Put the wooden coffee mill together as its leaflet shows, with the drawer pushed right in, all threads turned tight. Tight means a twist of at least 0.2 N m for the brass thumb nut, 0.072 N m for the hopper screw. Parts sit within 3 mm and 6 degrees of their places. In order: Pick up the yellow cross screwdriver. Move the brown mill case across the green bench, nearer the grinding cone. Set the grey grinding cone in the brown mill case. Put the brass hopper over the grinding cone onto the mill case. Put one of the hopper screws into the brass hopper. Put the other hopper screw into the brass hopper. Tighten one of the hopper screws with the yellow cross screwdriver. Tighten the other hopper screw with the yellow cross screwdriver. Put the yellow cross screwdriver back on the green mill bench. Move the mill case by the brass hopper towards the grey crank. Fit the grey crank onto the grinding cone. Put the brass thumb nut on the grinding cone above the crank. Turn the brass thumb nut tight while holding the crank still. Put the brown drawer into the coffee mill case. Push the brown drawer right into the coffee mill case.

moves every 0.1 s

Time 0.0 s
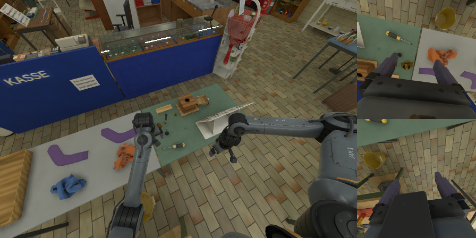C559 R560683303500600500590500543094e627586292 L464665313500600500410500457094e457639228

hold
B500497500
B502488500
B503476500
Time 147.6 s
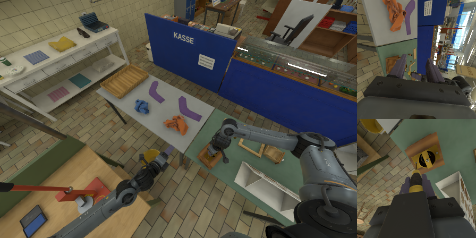C559 R556700306500600500582500557030e623609285 L489671302546547576542414528052e397624202

R500500500500444500500
R500500500500444500500
R500500500500445500500
R500500499500445500500
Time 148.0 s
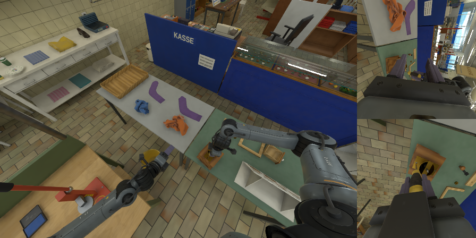C559 R556700306500600500510500599030e622607286 L489671302546547576542414528052e397624202

R500499500500445500500e500493504
R500500500500444500500
R500500500500444500500
R501500499500445500500
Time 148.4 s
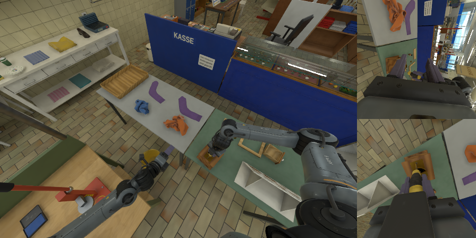C559 R556700306500600500431500573030e622605288 L489671302546547576542414528052e397624202

R501499500500445500500
R500500500500445500500
R500500500500444500500
R501500500500444500500
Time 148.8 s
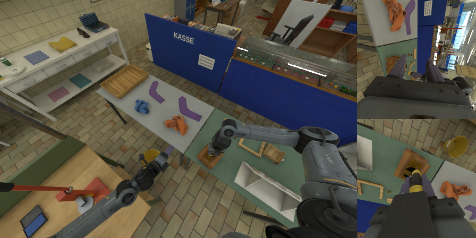C559 R556700306500600500400500496030e622604289 L489671302546547576542414528052e397624202

R501500500500445500500
R500500500500445500500
R500500500500444500500
R500499501500444500500e499494504
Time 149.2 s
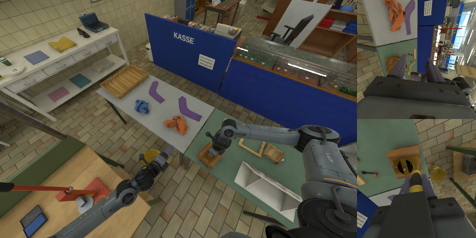C559 R556700306500600500438500422030e622603290 L489671302546547576542414528052e397624202

R501499501500445500500
R501500501500449500500
R500504500499468500500
R500506500500489500500
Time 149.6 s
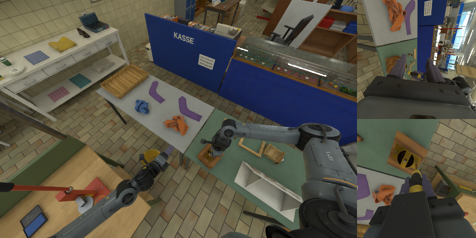C559 R556701306500600500492500400030e622601291 L489671302546547576542414528052e397624202

R500504500
hold
hold
R501504499500519500500
R501504499500538500500
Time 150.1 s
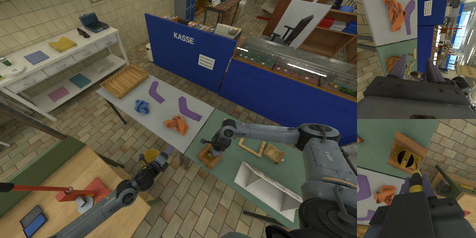C559 R556701306500600499482499402030e622601291 L489671302546547576542414528052e397624202

R500504499500544500500
R500504498500544499500
R500504498500545499500
R501504498500545500500
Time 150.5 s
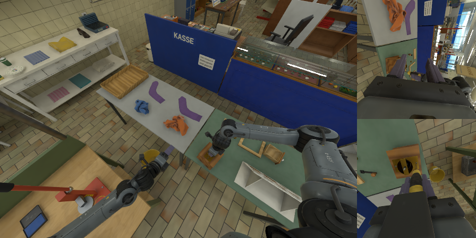C559 R556701306500600500425500434030e622603290 L489671302546547576542414528052e397624202

R501504499500545500500
R500504499500544499500
R500504498500544499500e499502500
R500504498500545500500
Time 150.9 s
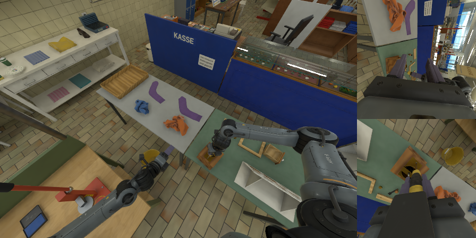C559 R556701306500600500400500495030e622604289 L489671302546547576542414528052e397624202

R500504499500545500500
R500504499500543500500
R500504499500532500500
R500504498500521500500
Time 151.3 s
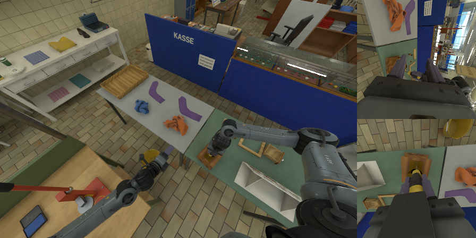C559 R556701306500600500412500547030e622605288 L489671302546547576542414528052e397624202

R500504498500517500500
R500504499500516500500
R500504499500516500500
R500504499500516500500
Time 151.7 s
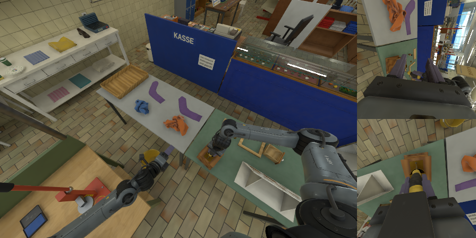C559 R556701306500600500426500567030e622605288 L489671302546547576542414528052e397624202

R500504499500516500500
R500500499500498500500
hold
hold
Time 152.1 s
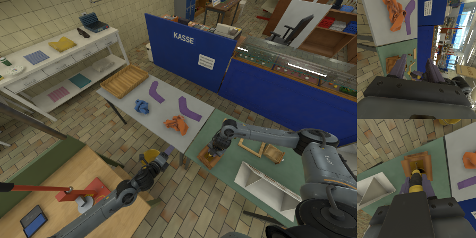C559 R556701306500600500431500572030e623605287 L489671302546547576542414528052e397624202

hold
hold
R499501500500508500500
R498502499500516500500
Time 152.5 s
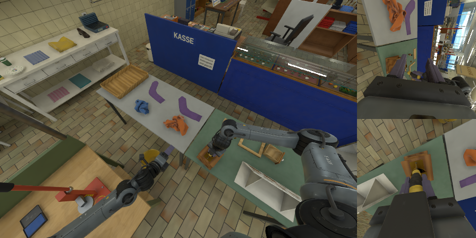C559 R556701306500600500437500578030e623606287 L489671302546547576542414528052e397624202

R499502499500518500500
R499502499500519500500
R500502499500519500500
R500502500499518500500
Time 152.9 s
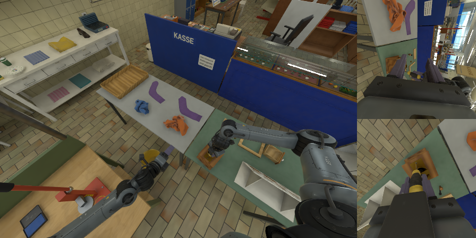C559 R556701306500600500456500590030e622607287 L489671302546547576542414528052e397624202

R500502500499512500500
R500500499500494500500
hold
hold
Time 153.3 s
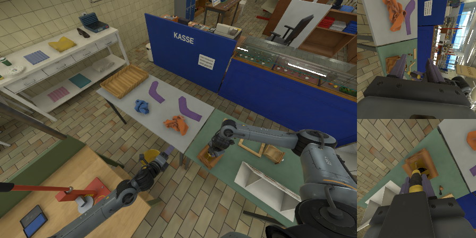C559 R556701306500600500457500590030e622607287 L489671302546547576542414528052e397624202

hold
hold
R500501500500502500500
R500502500500505500500
R500502500500509500500
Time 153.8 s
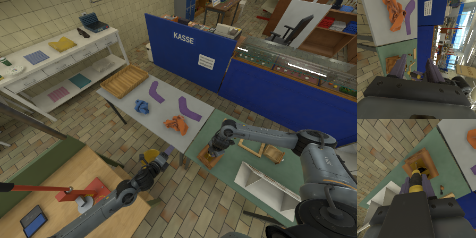C559 R556701306500600500460500592030e622607287 L489671302546547576542414528052e397624202

R500502500500512500500
R500502500500513500500
R500502500500514500500
R500502499500510500500
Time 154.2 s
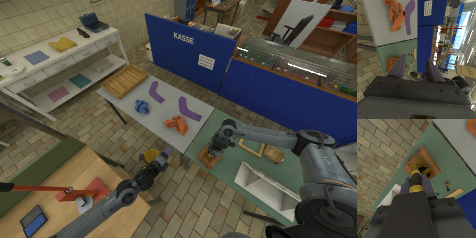C559 R556701306500600500477500597030e622607287 L489671302546547576542414528052e397624202

hold
hold
R501496500500498500500
R501490500500491500500
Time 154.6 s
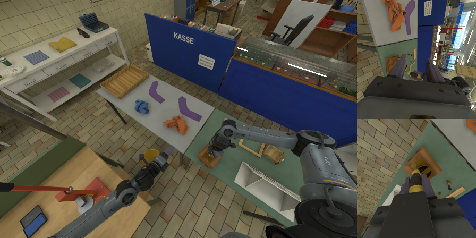C559 R556701306500600501478500597030e622607287 L489671302546547576542414528052e397624202

R500481500499473500500
R500476501499455500500e503482508
R501471501500448500500e504472512
R504469503500448500500e505470510
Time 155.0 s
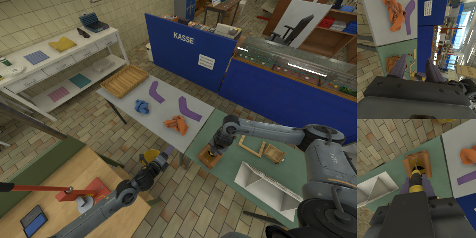C559 R556690306500600500427500568030e624599290 L489671302546547576542414528052e397624202

R510474508500448500500e508473504
R515480513500447500500e510479498
R520487518500448500500e511484494
R523493522500448500500
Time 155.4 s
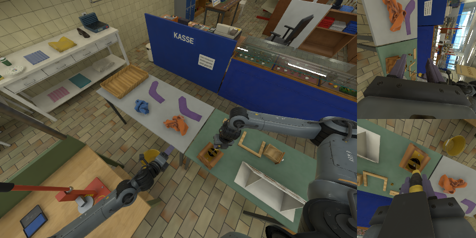C559 R561681310500600500400500505030e628589290 L489671302546547576542414528052e397624202

R524500522500447500500
R522506521500447500500
R519512518500448500500
R515517514500448500500
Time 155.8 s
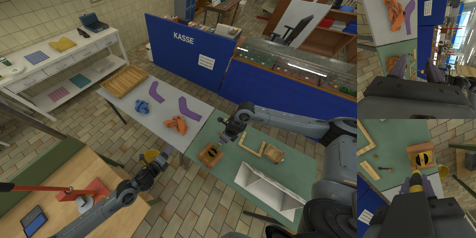C559 R572684321500600499435500424030e631587288 L489672302546547576542414528052e397624202

R510520508501447500500
R504521503501447500500
R500517501500447500500
R499511501500450500500
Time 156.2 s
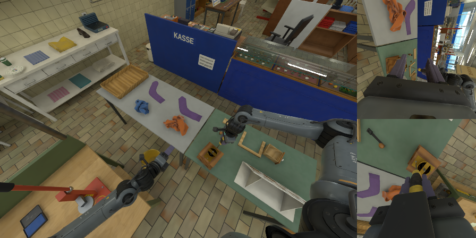C559 R574692323500600500510500401030e630590288 L489672302546547576542414528052e397624202

R500505501500470500500
R500501500500490500500
R500500500
hold
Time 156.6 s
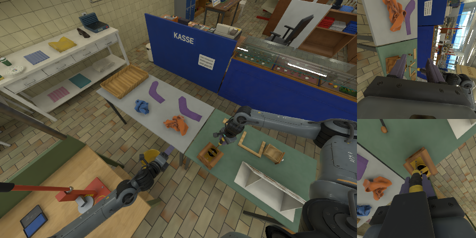C559 R574694323500600500537500407030e629590288 L489672302546547576542414528052e397624202

hold
hold
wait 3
R500505500
R500510500
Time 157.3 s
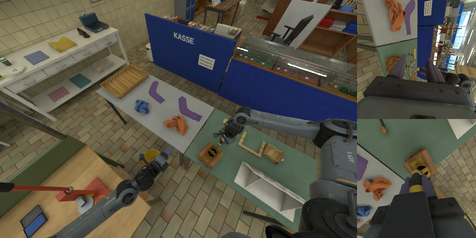C559 R574695323500600500537500407030e629590288 L489672302546547576542414528052e397624202

R499512500
R499511500e497502503
R500508500
R500504501
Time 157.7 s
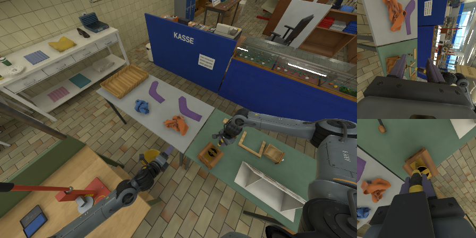C559 R574699323500600500537500407030e628591290 L489671302546547576542414528052e397624202

R500503500
R500503500500504501500
R500503500499524501500
R499503499499546500500
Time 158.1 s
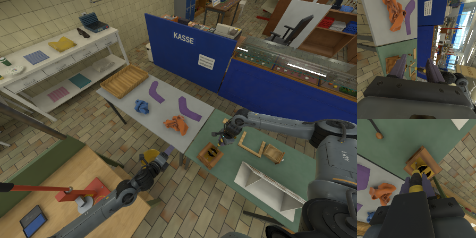C559 R574700324500600499512499401030e627592289 L489671302546547576542414528052e397624202

R499503498500556500500
R499503498500558500500
R499503499500558500500
R499503499500558500500
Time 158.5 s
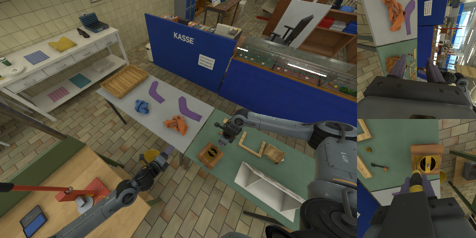C559 R574700323500600500431500427030e628594289 L489671302546547576542414528052e397624202

R500503499500558500500
R499503500500558500500
R499503500500559500500e499502500
R500502500500558500500
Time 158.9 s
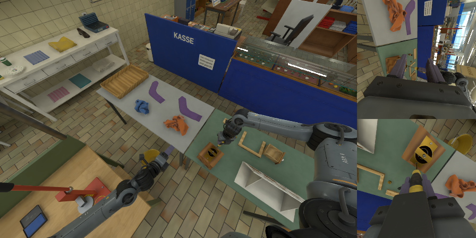C559 R574700324500600500400500508030e628595288 L489671302546547576542414528052e397624202

R500502500500558500500
R500502500500558500500
R500502500500558500500
R500502500500558500500
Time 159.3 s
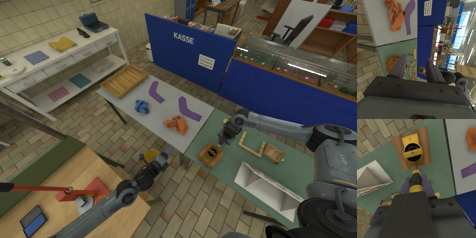C559 R574700324499600499435500576030e628597287 L489671302546547576542414528052e397624202

R500502500500558499500
R500502500500557500500
R500502500500557500500
R500502500500558500500
